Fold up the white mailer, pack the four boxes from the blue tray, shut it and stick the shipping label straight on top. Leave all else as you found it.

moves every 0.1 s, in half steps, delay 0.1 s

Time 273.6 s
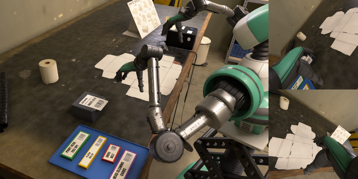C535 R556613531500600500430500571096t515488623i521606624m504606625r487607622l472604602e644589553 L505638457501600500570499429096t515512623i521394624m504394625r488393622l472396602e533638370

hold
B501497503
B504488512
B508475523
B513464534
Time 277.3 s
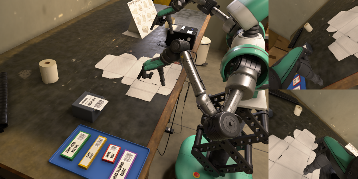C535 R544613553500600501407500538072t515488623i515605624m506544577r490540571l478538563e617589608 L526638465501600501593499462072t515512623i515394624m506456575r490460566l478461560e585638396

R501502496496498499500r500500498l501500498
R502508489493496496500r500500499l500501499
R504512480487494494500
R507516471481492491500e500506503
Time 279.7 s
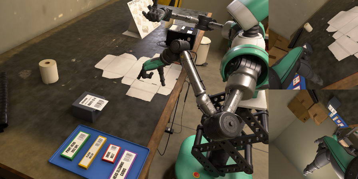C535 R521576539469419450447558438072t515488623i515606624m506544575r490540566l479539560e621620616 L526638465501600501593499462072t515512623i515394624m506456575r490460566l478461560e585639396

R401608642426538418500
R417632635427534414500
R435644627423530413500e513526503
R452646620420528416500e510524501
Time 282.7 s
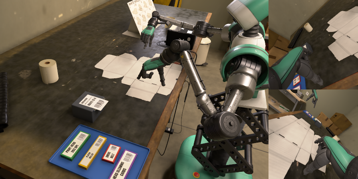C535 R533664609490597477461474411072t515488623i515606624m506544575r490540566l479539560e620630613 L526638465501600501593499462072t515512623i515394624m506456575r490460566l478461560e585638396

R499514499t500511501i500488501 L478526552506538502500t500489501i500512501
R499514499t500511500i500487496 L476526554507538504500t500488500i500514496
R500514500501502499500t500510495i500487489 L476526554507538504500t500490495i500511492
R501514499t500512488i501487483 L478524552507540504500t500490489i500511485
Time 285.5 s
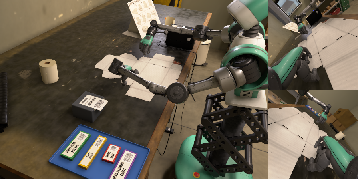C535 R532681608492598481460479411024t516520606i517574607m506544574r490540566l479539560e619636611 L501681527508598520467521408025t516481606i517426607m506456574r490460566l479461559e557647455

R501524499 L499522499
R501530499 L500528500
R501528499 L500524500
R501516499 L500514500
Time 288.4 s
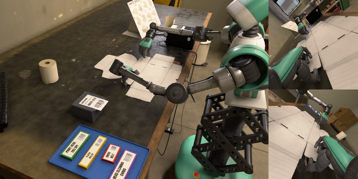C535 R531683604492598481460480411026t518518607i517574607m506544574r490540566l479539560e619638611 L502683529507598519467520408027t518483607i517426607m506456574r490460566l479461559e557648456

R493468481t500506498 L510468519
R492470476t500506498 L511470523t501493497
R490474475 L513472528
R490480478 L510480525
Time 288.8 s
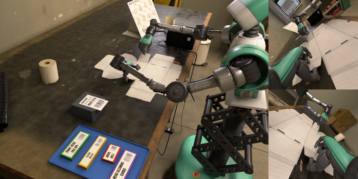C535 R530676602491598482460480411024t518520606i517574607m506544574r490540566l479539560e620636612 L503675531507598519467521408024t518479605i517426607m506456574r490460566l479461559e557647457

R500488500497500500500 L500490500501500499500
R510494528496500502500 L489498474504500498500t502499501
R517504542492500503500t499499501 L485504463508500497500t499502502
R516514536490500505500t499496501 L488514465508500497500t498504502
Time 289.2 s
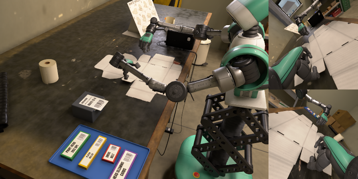C535 R531674603491598480460478411020t518524605i517574607m506544574r490540566l479539560e620635612 L502673531507598520467522408020t519476604i517426607m506456574r490460566l479461559e556646456

R511532523492500503500t499496501 L493532478508500497500
R503540511492500503500 L497540489508500497500
R500530503 L498528496t499501500
hold
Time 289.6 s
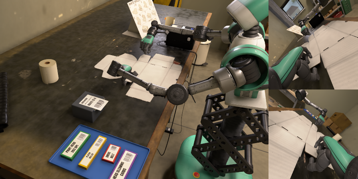C535 R533680608488595473461470413024t517520606i517574607m506544574r490540566l479539560e620637611 L500680526510596527468529410024t517480606i517426607m506456574r490460566l479461559e557648454

L501498501
hold
hold
hold
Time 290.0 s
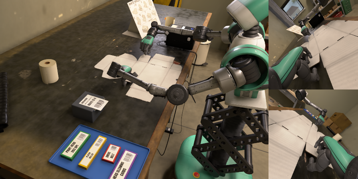C535 R533681608488596473461470413024t517520606i517574607m506544574r490540566l479539560e620637611 L500680526510596527467529410024t516480606i517426607m506456574r490460566l479461559e557648454

R499500501
hold
hold
hold
R497516495504500498500 L500514497497500500500
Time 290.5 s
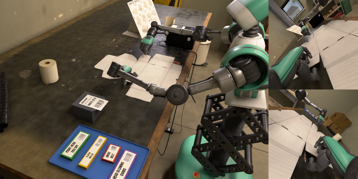C535 R533681608488596473461470413024t517520606i517574607m506544574r490540566l479539560e619637611 L500680526510596527467529410024t516480606i517426607m506456574r490460566l479461559e557649454

R495532488507500498500 L498528496495500503500
R497528489 L500526497
R498512493501500499500 L501512501497500500500
R497504489501500499500 L505502510497500500500
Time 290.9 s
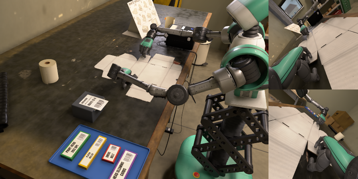C535 R532685607489596476460473412024t517520606i517574607m506544574r490540566l479539560e619639610 L500684525509596525467526409024t516480606i517426607m506456574r490460566l479461559e558649455

R492502479504500498500 L508500521496500502500
R490502472 L510500528
R488500471 L510500528
R493500481t500500501e499496501 L508500518
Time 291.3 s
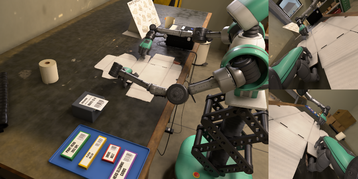C535 R530686603490597478460476412024t517520606i517574607m506544574r490540566l479539560e618639609 L502685529509597523467524409024t516480606i517426607m506456574r490460566l479461559e558649457

Re499494501
hold
hold
hold
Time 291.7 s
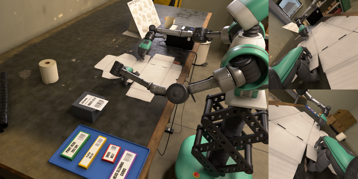C535 R529686601490597478460476412025t516519607i517574607m506544574r490540566l479539560e618639609 L503685531508597523467524409024t516480606i517426607m506456574r490460566l479461559e558649458

hold
R500486494499500501500 L500484500503500500500
R498472487496500502500t500500499 L499468499504498498500
R493462478496502502500 L500456500503494500500
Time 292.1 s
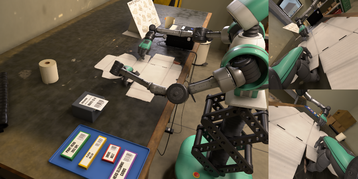C535 R529684600490597477460475412025t516519607i517574607m506544574r490540566l479539560e619639609 L503683531509597524467525409024t516480606i517426607m506456574r490460566l479461559e558649457

R485458468499508501500 L500454506500488500500
R481460459500518500500t501500500 L499460510500476500500e501506474
R476466452500526500500t500501500 L498468511500468500500
R473474449500534500500 L499478513500466500500
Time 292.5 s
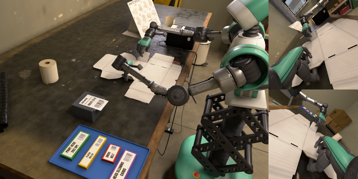C535 R526676593487597478452474416025t517519606i517574607m506544574r490540566l479539560e621639611 L502674533506597525479525406025t516480606i517426607m506456574r490460566l479461559e558650454

R472478451500536500500t500501500 L500482516500464500500
R475488456499538499500 L498490514500464500500
R478492459500538500500e516498512 L498496511501464501500t500501500
R479496463500538500500 L498498511501464501500
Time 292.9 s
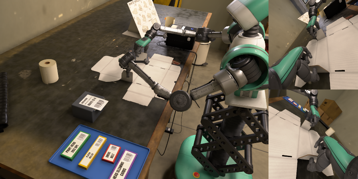C535 R520673584483597481434475429024t517519607i517574607m506544574r490540566l479539560e624640613 L501671536500597525502525403025t516480606i517426607m506456574r490460566l479461559e561653449

R480498466499538501500 L498500511500464500500
R481504467499538501500 L499506513500464500500t501500500
R483508471500536500500 L501512514500464500500t501499500
R484510473500536500500t500501499 L501514517501464501500
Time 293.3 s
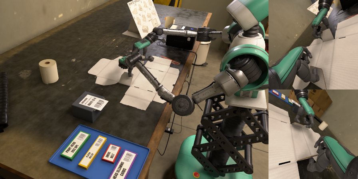C535 R515673576478597487415474453025t517519607i517574607m506544574r490540566l479539560e626640614 L501672538492597524531525408026t516481606i517426607m506456574r490460566l479461559e564657446

R486514474500538500500 L503516518501464501500t501499500
R489524479500538500500 L506526524500464500500
R491536486500536500500 L507534528500466500500
R494544495500530500500 L509540526500474500500t499500500
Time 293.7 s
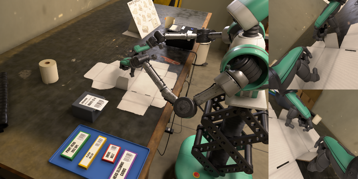C535 R512677571475597494406474478024t516520606i517574607m506544574r490540566l479539560e624641613 L501677543486597522554526420025t517480606i517426607m506456574r490460566l479461559e567661447

R497538500500520500500t501500500m500499500 L507532519499484501500
R504494501500504500500e502494504 L506490508499498501500
R512448505501490499500 L508444494500512500500
R523428507501480499500 L512426481501520501500
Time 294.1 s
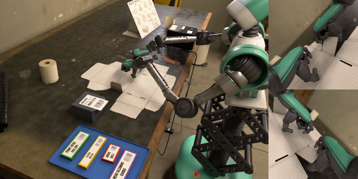C535 R512679571474596496405473486023t517520606i517574607m506543574r490540566l479539560e624644611 L502678546484597520560526424025t517480606i517426607m506456574r490460566l479461560e569664450

R533436508500474500500 L518438471500526500500
R543454509500470500500 L525456463500530500500
R552472511500466500500 L530472457500534500500
R556480512500464500500 L533480454499536499500
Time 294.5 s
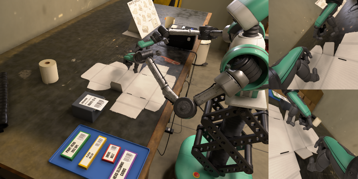C535 R519668573475597492409474468023t517520606i517574607m506543574r490540566l479539560e629638617 L507667540488596523544526414025t516480606i517426607m506456574r490460566l479461560e566660444

R557482514499464499500 L534482453500538497500
R559484512499464499500 L535484451500538497500
R563488513500464500500 L538488448499536499500
R574500513500462500500 L547500441499536499500
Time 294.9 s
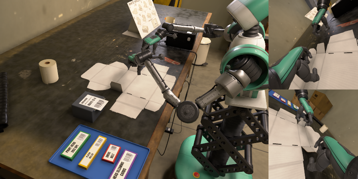C535 R532664575478596486420474446023t517520606i517574607m506543574r490540566l479539560e638636622 L514663529495597525519526405025t516480606i517426607m506456574r490460566l479461560e567658435

R586514512499462499500 L557512433501536499500
R596522510499464499500e565494517 L562522427501536499500
R598524510500464500500e566488516 L564524425499538499500
R597524511501464499500 L564524425497538497500
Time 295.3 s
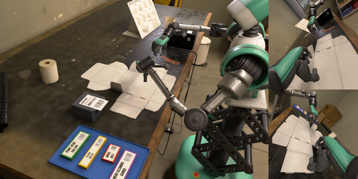C535 R548666577482596481435474429023t517520606i517574607m506543574r490540566l479539560e650635626 L525665517500596527497527404025t516480606i517426607m506456574r490460566l479461560e573658424

R596526510500464497500 L564526428499536499500
R588534506500468497500 L560534436499532499500
R577544504503474497500 L553544446496526499500
R556556497505484494500 L544556462493516499500
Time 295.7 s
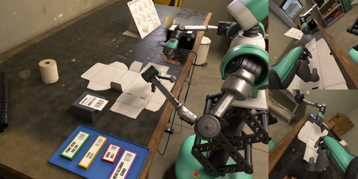C535 R570673578488597478457475414023t517520606i517574607m506543574r490540566l479539560e663632628 L540672500507597525471526408025t516480606i517426607m506456574r490460566l479461560e581657412

R538560493507494495500 L534560480492506501500
R520540496 L518538492
R507514498501500499500 L505512497496500499500
hold
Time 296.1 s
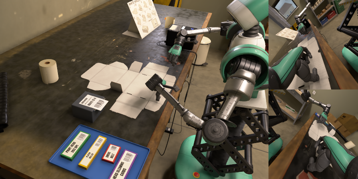C535 R577683578491598481460479411023t517520606i517574607m506543574r490540566l479539560e669632628 L546682496507598520467522408025t516480606i517426607m506456574r490460566l479461560e587657407

hold
R500458500
R500416497
R488406487 L501500499
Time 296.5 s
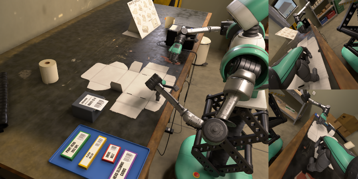C535 R577680577491598481460479411023t517520606i517574607m506543574r490540566l479539560e669631628 L546682496508598519467521408025t516480606i517426607m506456574r490460566l479461560e587657407

R473420470e460496502
R450452448
R432482432501502499500
R425496422
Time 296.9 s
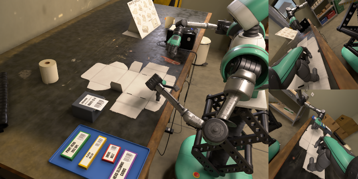C535 R570663569491598481460479411023t517520606i517574607m506543574r490540566l479539560e661631628 L546682496508598519467521408025t516480606i517426607m506456574r490460566l479461560e587657407

R424498419500502500500
R424498419499502501500
R423498421499504501500e407510460
R423500421e411504456
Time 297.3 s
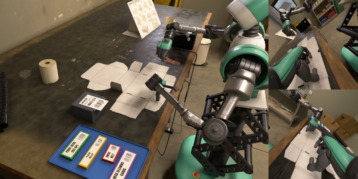C535 R553663553492598481458479411023t517520606i517574607m506543574r490540566l479539560e639637622 L546682496508598519467521408025t516480606i517426607m506456574r490460566l479461560e587657407

R423500421e412504449
R425506422e420504442
R431518428500504503500e431504442
R452544449
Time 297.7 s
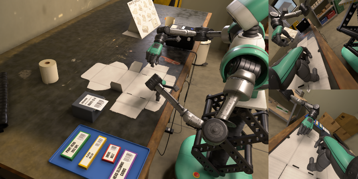C535 R537663536492598481457480412023t517520606i517574607m506543574r490540566l479539560e620638611 L546682496508598519467521408025t516480606i517426607m506456574r490460566l479461560e587657407

R476574473
R490590491
R496590499
R500570500
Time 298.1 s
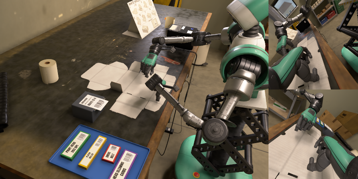C535 R531679531491598481457479412023t517520606i517574607m506543574r490540566l479539560e615643604 L546682496508598519467521408025t516480606i517426607m506456574r490460566l479461560e587657407

R501546501
R501522501
Rt500499501
Rt500499501
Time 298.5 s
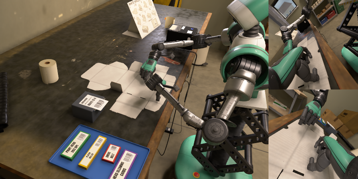C535 R531686531490598482457479412023t516520606i517574607m506543574r490540566l479539560e617647602 L546682496508598519467521408025t516480606i517426607m506456574r490460566l479461560e587657407

hold
L499492501
L499456501
Rt500498501 L497420500
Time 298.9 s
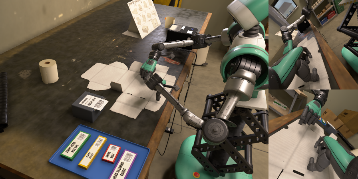C535 R531686531490598482457480412023t516520606i517574607m506543574r490540566l479539560e616647602 L546681496508598519467521408025t516480606i517426607m506456574r490460566l479461560e587657407

L483406501
Rt500498502 L465416501
L432448501503502500500
L404480503504502498500
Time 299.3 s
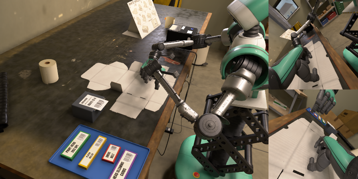C535 R532686531490598482457480412023t516520606i517574607m506543574r490540566l479539560e616647602 L541662496507598519467521408025t516480606i517426607m506456574r490460566l479461560e580653410

R499510501 L390496504
L387498504503502500500
Rt500497502 L385500503503502500500
L385500503503502500500
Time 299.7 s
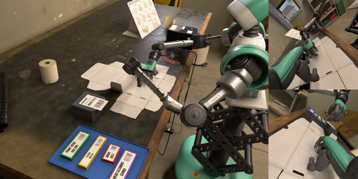C535 R531686531490598482456480412023t517520606i517574607m506543574r490540566l479539560e616647602 L517660497509597522465524409025t516480606i517426607m506456574r490460566l479461560e568650422

L390500504
L395502503501502501500
L422506503
L453510501
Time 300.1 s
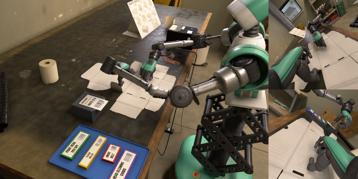C535 R531686531490598482456480412024t517520606i517574607m506543574r490540566l479539560e616647602 L495660498511597524464526411025t516480606i517426607m506456574r490460566l479461560e555640439

Rt499497502 L469514499
L472514499
L470514503501500501500
L469514505
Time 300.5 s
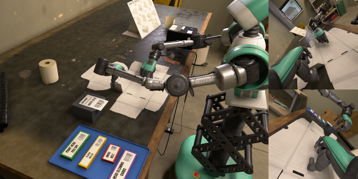C535 R531686531490598482456480412024t516520606i517574607m506543574r490540566l479539560e616647602 L488663497510597524464526410025t516480606i517426607m506456574r490460566l479461560e551632448

L479526503500500500500e487420569
L493540499e495464539
L500532500e500506506
Le501510496
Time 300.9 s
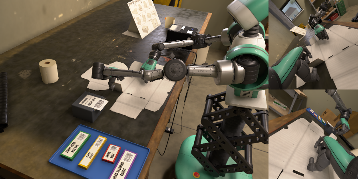C535 R531686531490598482456479412023t517520606i517574607m506543574r490540566l479539560e616647602 L486669498510597524464526411025t516480606i517426607m506456574r490460566l479461560e549620459

L499502499
hold
Rt500497501
R500510503 L499502504
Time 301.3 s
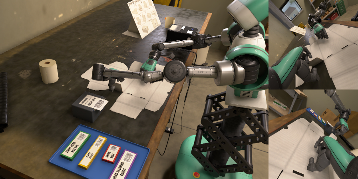C535 R531686531490598482456480412024t516520606i517574607m506543574r490540566l479539560e616647602 L486669498510597524463526411025t516480606i517426607m506456574r490460566l479461560e549622458

R499494504 L504516520e505534486
R499476507t501496501 L512532538
R507474525t501498500e510486519 L517536544
R521484543499498499500t500502499e526488531 L518528548
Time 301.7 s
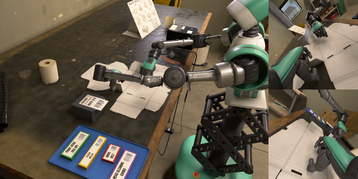C535 R531683532490598482456479412027t517517607i517574607m506543574r490540566l479539560e616646603 L487674503510597524464526411025t516480606i517426607m506457573r490460566l479461560e550628456

R529496555 L526522552
R530500556500498500500 L527512556500498500500
R527500556 L530502556
R529500555500498500500 L533500556
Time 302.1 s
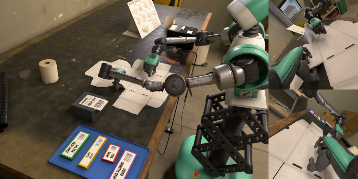C535 R537682543490598481457479412024t517519606i517574607m506543574r490540566l479539560e623645609 L492677514510597523464525410025t516480606i517426607m506456574r490460566l479461560e553637455

R530500553 L535500557500498500500
R529500552500498500500 L533498559
R518500534 L533500559
R506500514 L532500555503498500500
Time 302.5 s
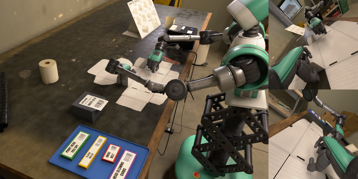C535 R543682555490598481458479412024t517519606i517574607m506543574r490540566l479539560e632645615 L499677527509597523465525410025t516481606i517426607m506456574r490460566l479461560e555643455

L520500534
L508500512r500500501
L501500501500500500500
hold
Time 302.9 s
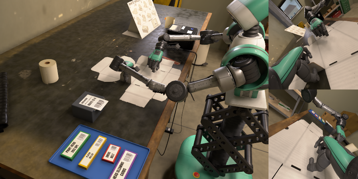C535 R543682555491598481459479411024t517519606i517574607m506543574r490540566l479539560e633645616 L503677533509597524466526410025t516481606i517426607m506456574r490460566l479461560e556646456

hold
R497506495 L497494503500494500500
R495516488500502500500 L493486505500488500500
R495520485499504499500 L492482506500486500500
R496520486499504499500 L491482508500484500500
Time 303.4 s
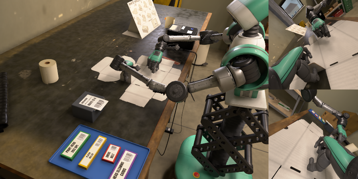C535 R543684554491598481458479412024t517519606i517574607m506543574r490540566l479539560e632645615 L502676533508597524470526408025t516481606i517426607m506456574r490460567l479461560e556646456

R497512492500504500500 L495486509500476500500
L496490510500468500500
L496492510500464500500
Rt501501500 L495492512501462501500
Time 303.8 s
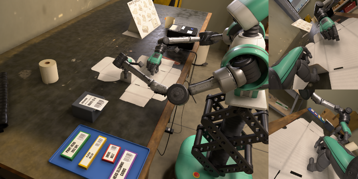C535 R542686552491598481456479413024t517519606i517574607m506543574r490540566l479539560e631646614 L501673535504597525486525404025t516481606i517426607m506456574r490460567l479461560e558649452

L496492510501462501500
L498492511500462500500
L498498514500462500500
Rt500500501 L501506520500462500500e509512484
